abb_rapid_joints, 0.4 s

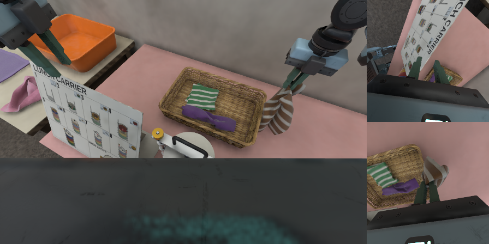R joints 100 59 -69 105 87 -103 72, 475 -329 1023, 0 0 -100, -45 -89 0, 9. L joints 132 57 -88 113 -71 103 -41, 417 275 1142, 0 0 -100, 99 -16 0, 31. Torso joints 455. Base. Head 0 60. Camera 151 0 1353, 50 0 -87, 0 -100 0
T_ROB_R: MoveAbsJ [99.8,58.7,-69.1,105.4,87.4,-102.6,72.0], vmax, fine, tool0;
T_ROB_R: g_MoveTo 8.6;
T_ROB_L: MoveAbsJ [132.4,56.8,-88.3,113.2,-70.7,103.4,-40.5], vmax, fine, tool0;
T_ROB_L: g_MoveTo 31.4;
Set_torso [454.7];
Set_base [0.0,0.0,0.0];
Set_head [0.1,60.1];

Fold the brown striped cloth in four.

T_ROB_R: MoveAbsJ [102.2,49.4,-71.7,98.5,86.3,-102.0,73.9], vmax, fine, tool0;
T_ROB_R: g_MoveTo 6.4;
Set_base [-0.1,-0.1,0.0];
